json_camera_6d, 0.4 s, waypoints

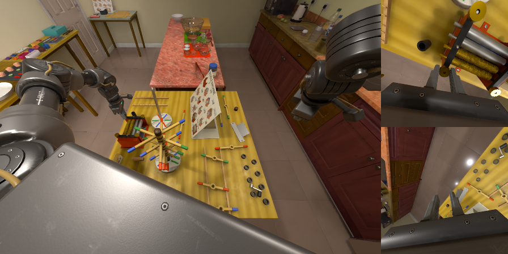R 392 -48 451, 42 28 86, -60 80 3, 26. L -442 -76 849, -1 59 81, 21 79 -58, 25. Base. Head 22 54. Camera 757, 0 -59 -81
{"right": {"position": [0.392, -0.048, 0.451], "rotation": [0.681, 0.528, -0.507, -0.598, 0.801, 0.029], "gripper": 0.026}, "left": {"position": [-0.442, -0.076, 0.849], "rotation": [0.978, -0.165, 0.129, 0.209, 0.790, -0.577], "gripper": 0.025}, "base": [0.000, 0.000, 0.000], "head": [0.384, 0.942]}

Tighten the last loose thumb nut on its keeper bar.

{"right": {"position": [0.392, -0.048, 0.450], "rotation": [0.681, 0.528, -0.507, -0.598, 0.801, 0.029], "gripper": 0.026}, "left": {"position": [-0.441, -0.075, 0.849], "rotation": [0.449, -0.719, 0.530, 0.893, 0.363, -0.265], "gripper": 0.036}, "base": [0.000, 0.000, 0.000], "head": [0.383, 0.942]}
